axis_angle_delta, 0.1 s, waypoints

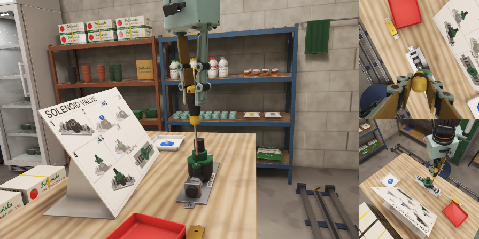R 667 292 264, 0 0 -100, 83 -56 0, 31. Camera 520 949 362, 27 -93 -23, -96 -27 -6

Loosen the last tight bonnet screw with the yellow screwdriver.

position: 0.1 0.3 -0.1; rotation: 0.00 0.00 -1.00 46.4; gripper: 2.2
